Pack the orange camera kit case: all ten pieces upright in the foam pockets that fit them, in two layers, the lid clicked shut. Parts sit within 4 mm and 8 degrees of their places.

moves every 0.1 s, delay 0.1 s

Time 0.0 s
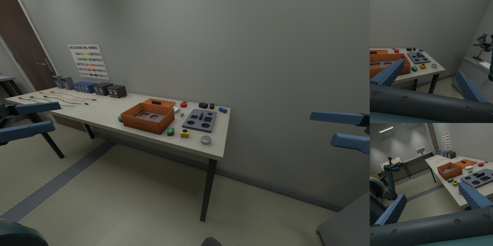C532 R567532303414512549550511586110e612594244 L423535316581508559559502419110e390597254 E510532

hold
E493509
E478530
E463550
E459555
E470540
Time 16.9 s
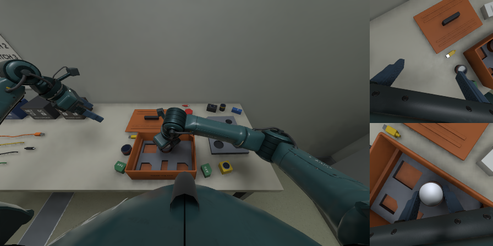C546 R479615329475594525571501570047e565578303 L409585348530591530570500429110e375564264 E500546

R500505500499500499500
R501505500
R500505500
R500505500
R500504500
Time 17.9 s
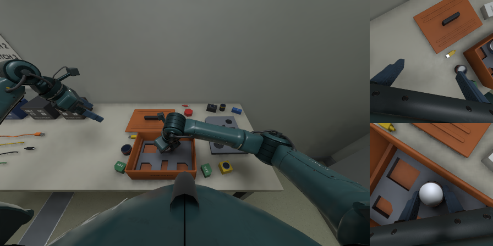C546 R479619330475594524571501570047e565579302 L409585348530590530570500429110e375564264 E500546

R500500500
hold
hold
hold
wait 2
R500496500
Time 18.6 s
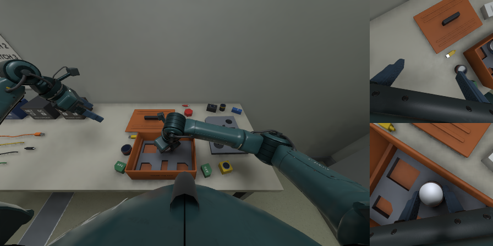C546 R479619329475594524571501570047e565579302 L409585348530591530570500429110e375564264 E500546

R500493500
R500491500
R500492500
R500495500
hold
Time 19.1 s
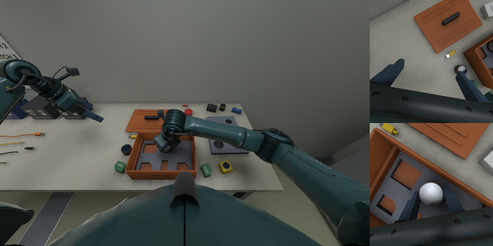C546 R479616329475594524571501570047e565578303 L409585348530590530570500429110e375564264 E500546

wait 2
R500502500
R500504500501500501500
R501505500
R501505500
R500504500
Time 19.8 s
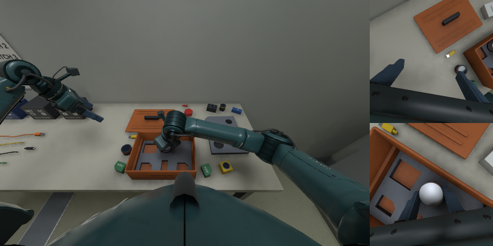C546 R479617329475594525571501570047e566578303 L409585348530591530570500429110e375564264 E500546

R500504500
R500505500
R500505500
R500505500
R500500500
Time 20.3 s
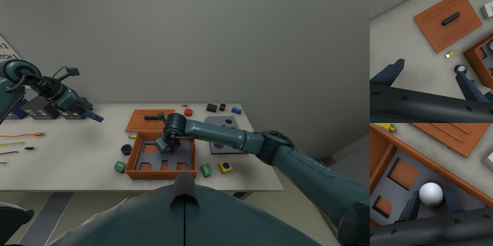C546 R479619330474593525571501570047e566579302 L409585348530590530570500429110e375564264 E500546

hold
hold
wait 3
R500499500
R500496500
R500493500
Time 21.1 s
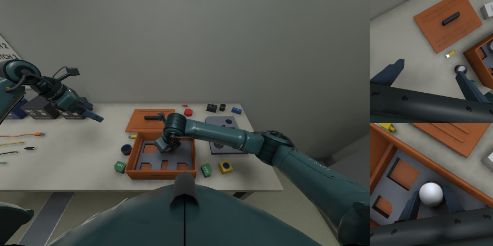C546 R479619329475594525571501570047e566579302 L409585348530591530570500429110e375564264 E500546

R500491500
R500492500
hold
hold
hold
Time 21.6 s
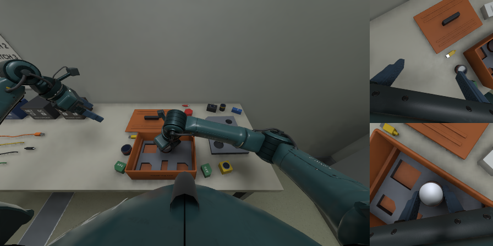C546 R479616329475594525571501570047e566578303 L409585348530591530570500429110e375564264 E500546

hold
R499502500499500500500
R499504500
R500505500
R500505500
R500505500
